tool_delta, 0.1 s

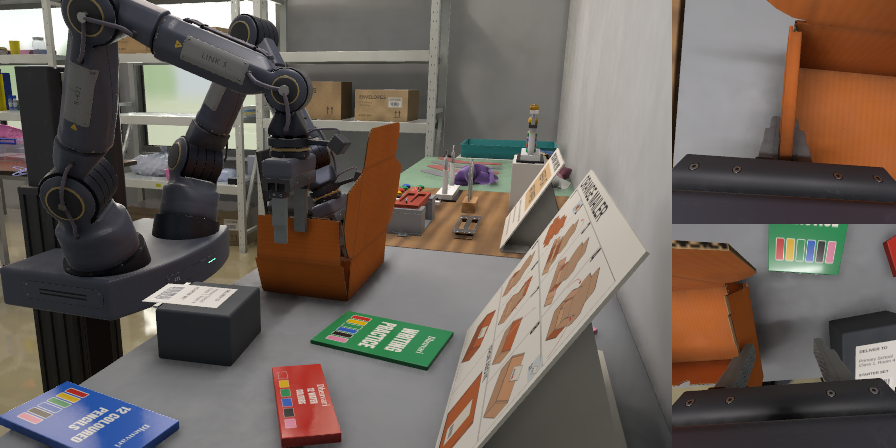R -72 232 910, 0 100 0, -32 0 -95, 70. L 32 356 1213, 38 91 -13, -33 0 -94, 9. Base. Camera 1195, 0 24 97, 100 -1 0

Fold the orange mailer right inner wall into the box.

R496463507500500500501 L500499504501502499491 B500500500
